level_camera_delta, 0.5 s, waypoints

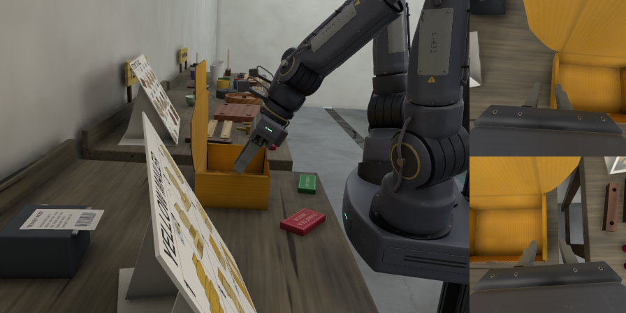R 65 285 1144, -46 89 0, -3 -2 100, 45. L 25 282 870, -50 87 3, 5 -1 100, 30. Base. Camera 394, 1 29 96, 100 -5 0

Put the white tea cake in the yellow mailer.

R555512527508470485536 L424456398501508506554 B500500500
